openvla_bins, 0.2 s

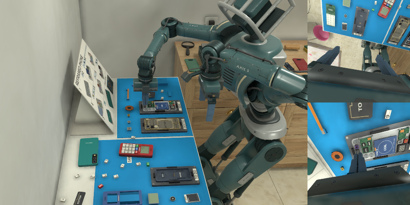R -41 -2 1731, -2 84 54, 100 -3 8, 1. L 177 16 1232, -3 82 57, -8 -57 82, 110. Base. Camera 1032, 3 -82 -57

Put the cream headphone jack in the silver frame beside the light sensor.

131 146 102 112 128 127 44 128 128 128 128 128 128 255 128 128 128
